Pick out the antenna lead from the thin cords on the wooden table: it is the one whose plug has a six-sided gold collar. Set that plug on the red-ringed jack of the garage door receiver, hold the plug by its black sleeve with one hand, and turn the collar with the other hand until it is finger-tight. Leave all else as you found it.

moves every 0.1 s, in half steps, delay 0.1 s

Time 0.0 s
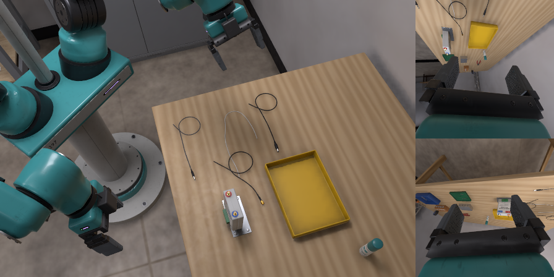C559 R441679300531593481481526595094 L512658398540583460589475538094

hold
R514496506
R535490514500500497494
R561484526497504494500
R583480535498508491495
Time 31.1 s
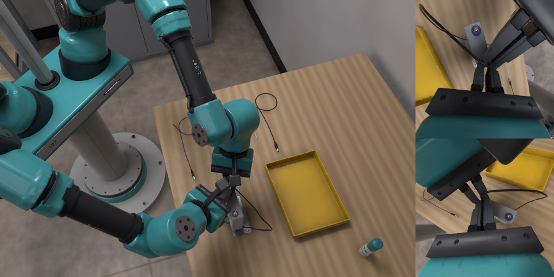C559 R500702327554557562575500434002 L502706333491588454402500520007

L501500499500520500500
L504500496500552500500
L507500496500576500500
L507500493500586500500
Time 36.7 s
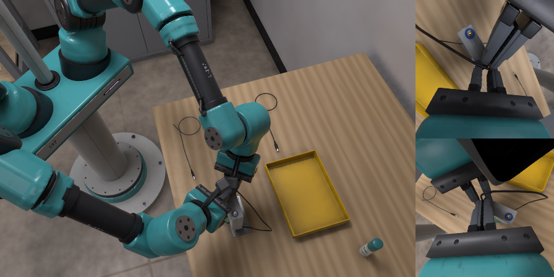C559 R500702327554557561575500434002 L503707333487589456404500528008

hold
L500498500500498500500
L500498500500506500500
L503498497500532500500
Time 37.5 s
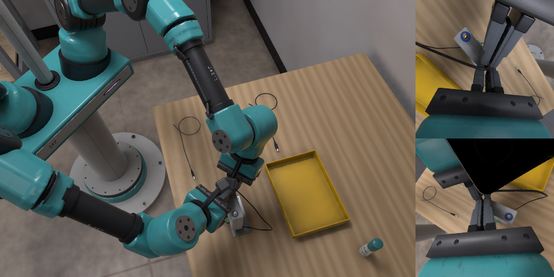C559 R500702327554557561575500434002 L504707332467589467428499570007

L505500490499580499500
L502500493500552500510
L499500499500510500506
L498500504499464499500
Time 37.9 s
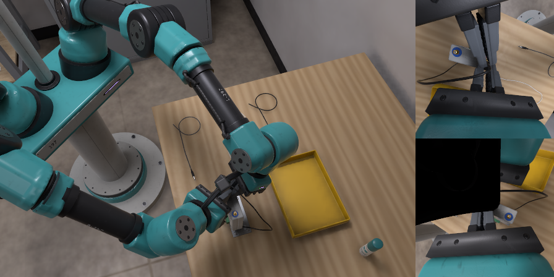C559 R500702327554557562575500434002 L505707330457588481459499591017

L497498508499428499500
L492500510500406500500
L490498509500402500500
L490498507500410500500
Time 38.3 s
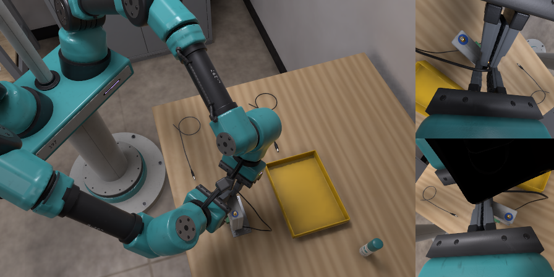C559 R500702327554557562575500434002 L503707332477589460413500550013

L491498502499430499487
L497500500499468499500
L500500500500492500500
hold
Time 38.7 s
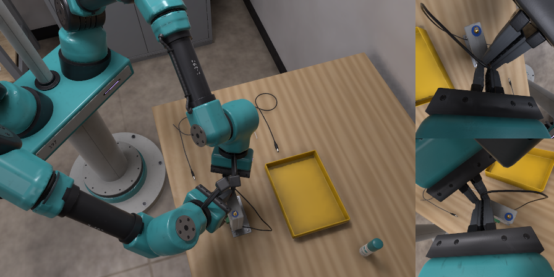C559 R500702327554557561575500434002 L502706333491588454402500520007

L500502500500516500500
L504502499500548500500
L507502496501572501500
L507502493503582500500
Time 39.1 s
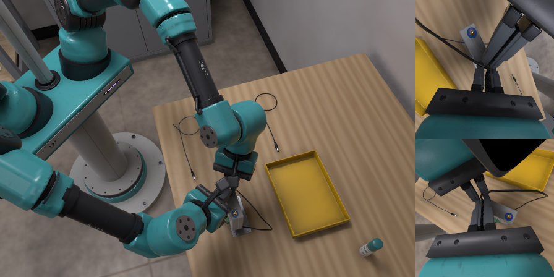C559 R500702327554557561575500434002 L503706332477588459412500548007

L508502490501592499500
L508502490499594499500
L505502493499570499500
L502502496499538499510
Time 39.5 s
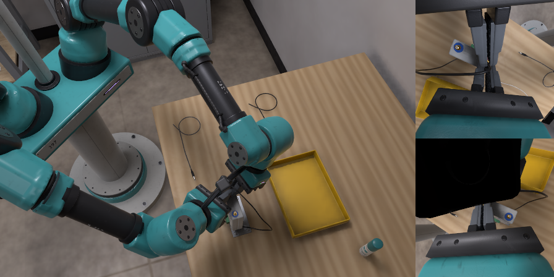C559 R500702327554557561575500434002 L505706331458589480456500590007

L499502501500492500506
L497502506500450500500
L495498510499418499500
L492498510500402500500
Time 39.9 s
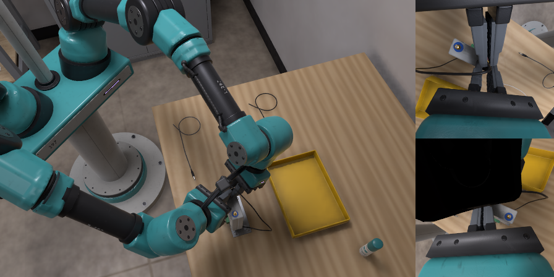C559 R500702327554557562575500434002 L504707332467589468431500572013

L490498507500406500500
L490500504500416500487
L493498501499446499500
L496498501499478499500
